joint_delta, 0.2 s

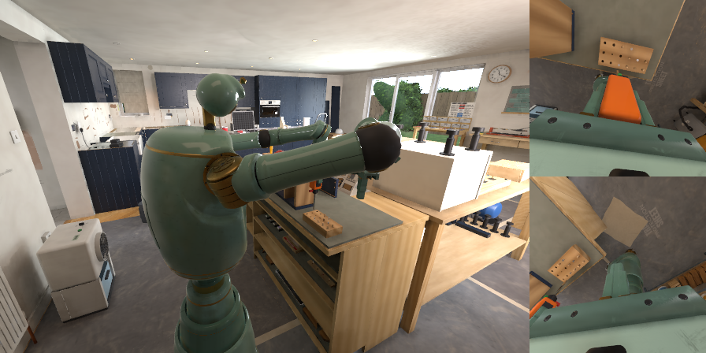R joints 121 42 -110 94 142 -106 107, 496 -239 1129, -1 -1 -100, -43 -90 1, 0. L joints 96 10 -78 76 133 -127 111, 510 21 1104, 0 0 -100, -1 -100 0, 42. Torso joints 365. Base. Camera -80 -730 1431, 39 86 -32, 91 -41 -1

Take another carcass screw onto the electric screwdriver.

R500501500501500500500500 L502499500500502499501490
